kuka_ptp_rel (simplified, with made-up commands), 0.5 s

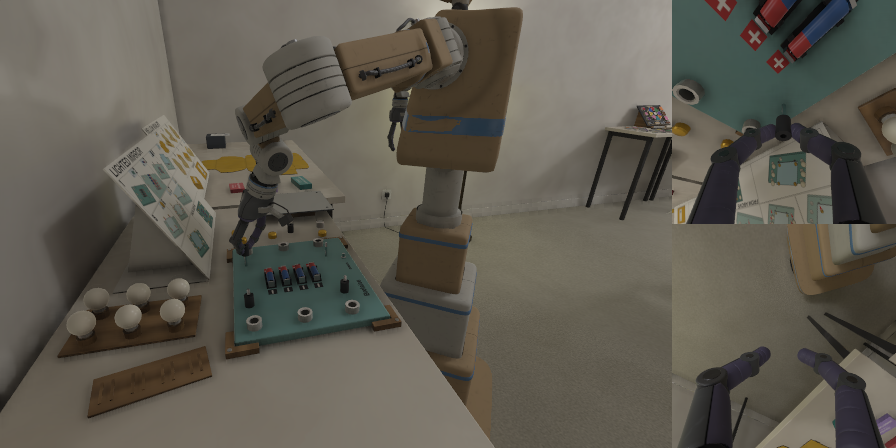R joints 130 71 -133 141 -77 3 84, 237 -385 171, 0 0 -100, 31 95 0, 29, tips 0 -23 146, 0 23 147. L joints 62 74 -84 117 -54 -29 32, 366 411 68, 37 0 -93, 1 100 0, 11, tips 0 13 146, 0 -14 146. Torso joints 548. Base. Camera -105 970 425, 37 -84 -39, -91 -41 1

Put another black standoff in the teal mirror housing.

R: GRIP(29.4)
L: PTP_REL {A1 -3.71, A2 -1.51, A3 -1.41, A4 -3.39, A5 6.04, A6 -1.18, A7 -4.07}
L: GRIP(0.0)
